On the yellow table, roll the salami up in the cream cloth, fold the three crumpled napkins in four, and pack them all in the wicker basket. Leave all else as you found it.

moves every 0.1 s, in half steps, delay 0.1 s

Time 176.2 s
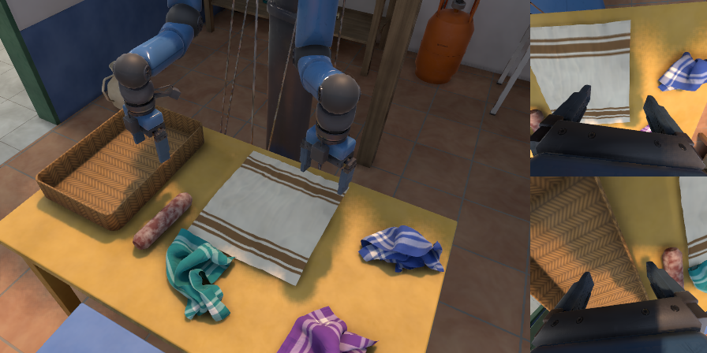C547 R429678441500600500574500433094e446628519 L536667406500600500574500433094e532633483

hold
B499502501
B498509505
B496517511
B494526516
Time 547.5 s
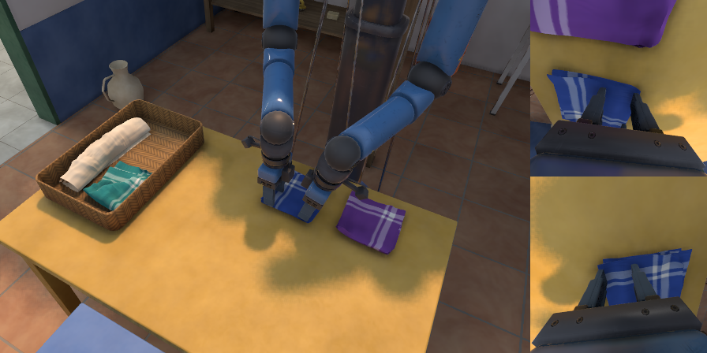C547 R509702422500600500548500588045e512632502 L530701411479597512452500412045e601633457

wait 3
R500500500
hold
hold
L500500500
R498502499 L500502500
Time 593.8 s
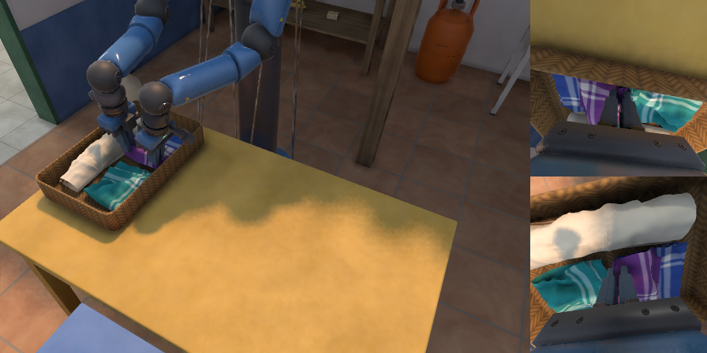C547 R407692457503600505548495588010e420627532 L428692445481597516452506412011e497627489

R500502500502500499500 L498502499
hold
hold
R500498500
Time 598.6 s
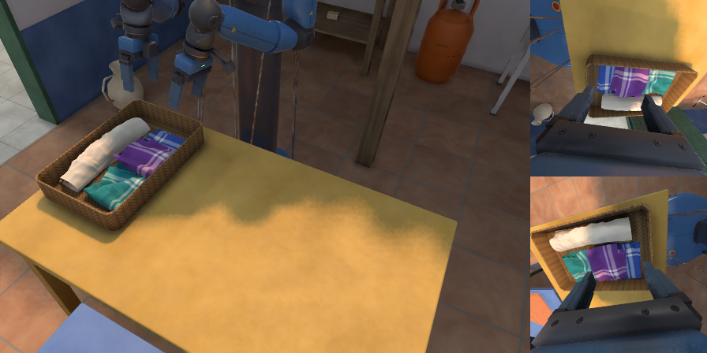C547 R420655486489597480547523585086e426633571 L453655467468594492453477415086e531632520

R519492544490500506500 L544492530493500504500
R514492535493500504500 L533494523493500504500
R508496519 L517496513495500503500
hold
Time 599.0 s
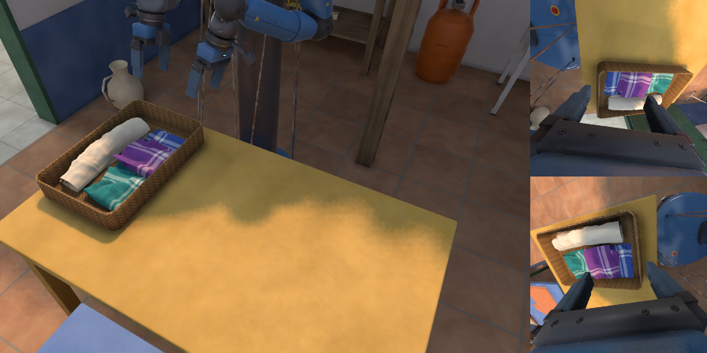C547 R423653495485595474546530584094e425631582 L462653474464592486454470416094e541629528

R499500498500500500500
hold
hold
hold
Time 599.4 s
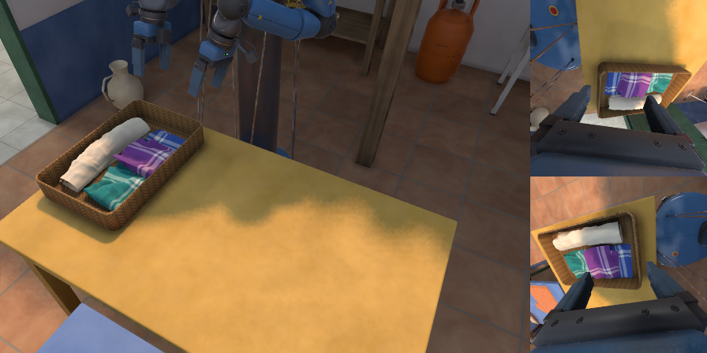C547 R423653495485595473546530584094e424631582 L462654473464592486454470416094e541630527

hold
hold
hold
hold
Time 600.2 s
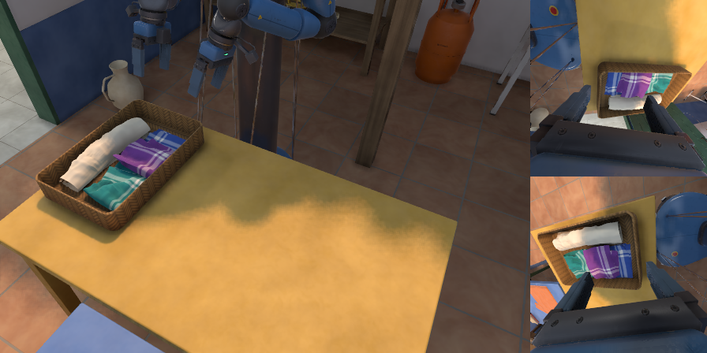C547 R423653495485595473546530584094e425631582 L462653474464592486454470416094e541630527

hold
hold
hold
hold
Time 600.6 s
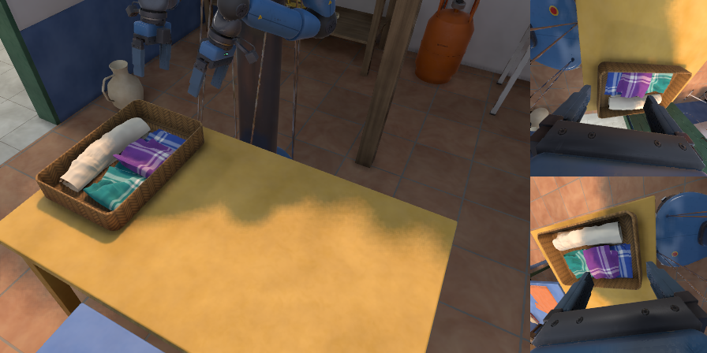C547 R423653495485595473546530584094e425631582 L462653474464592486454470416094e541630527

done
